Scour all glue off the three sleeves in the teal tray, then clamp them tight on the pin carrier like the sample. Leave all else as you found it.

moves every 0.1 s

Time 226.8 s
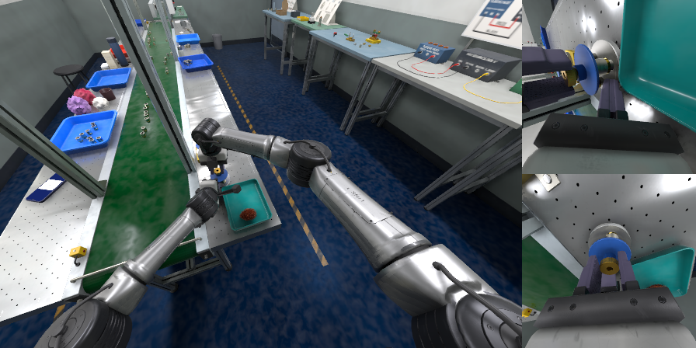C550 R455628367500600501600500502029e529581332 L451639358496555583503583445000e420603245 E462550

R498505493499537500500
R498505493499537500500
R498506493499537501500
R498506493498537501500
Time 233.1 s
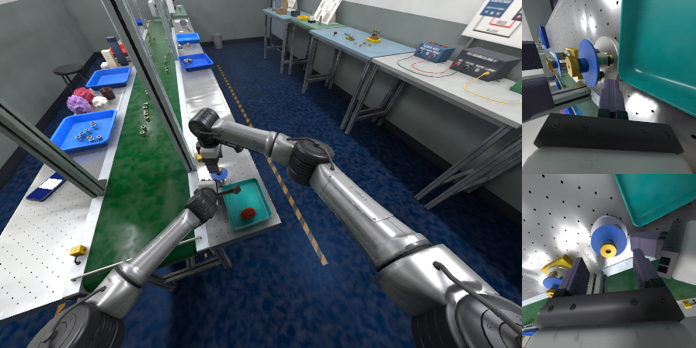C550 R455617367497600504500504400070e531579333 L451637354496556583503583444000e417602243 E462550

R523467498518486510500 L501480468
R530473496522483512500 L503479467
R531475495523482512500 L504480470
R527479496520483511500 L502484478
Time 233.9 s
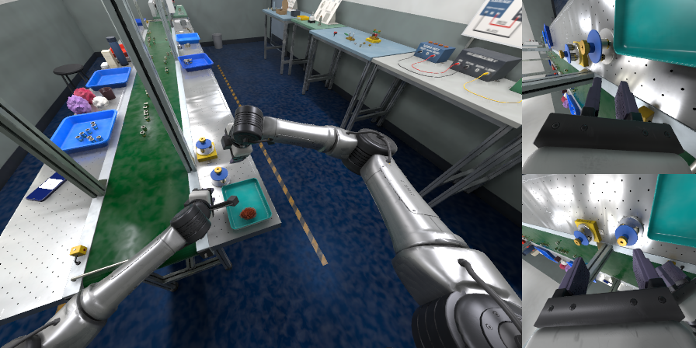C550 R473599365463582543528554420070e570577338 L452625337496556583503583444025e405600234 E462550

R501498500 L499500500
hold
hold
hold
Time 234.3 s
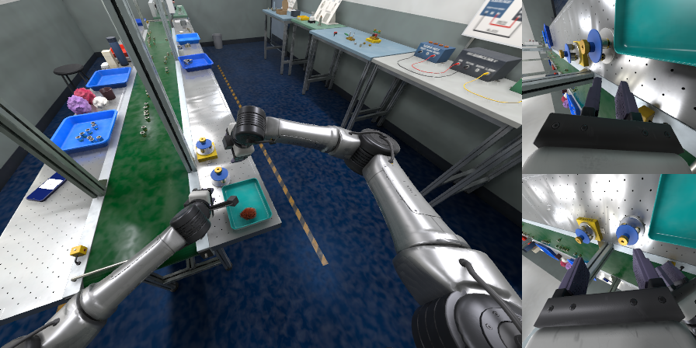C550 R474598364462582543528555421070e571577338 L452625337496556583503583444025e405600233 E462550

hold
hold
L500500500
hold
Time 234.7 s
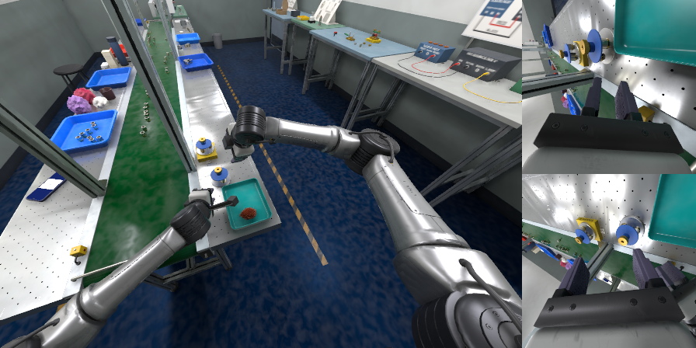C550 R474598364462582543528555421070e571577338 L452625337496556583503583444025e405600233 E462550

hold
hold
hold
hold
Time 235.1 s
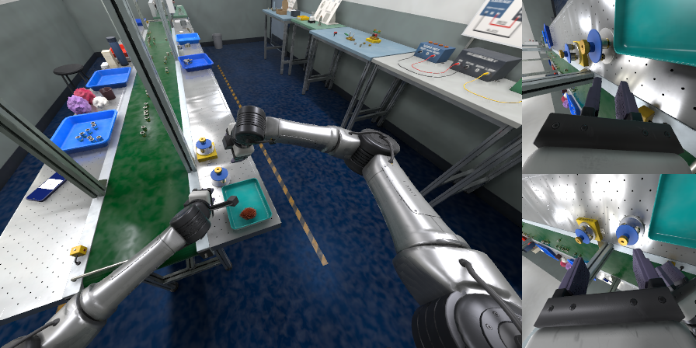C550 R474598364462582543528555421070e571577338 L452625337496556583503583444025e405600233 E462550

done
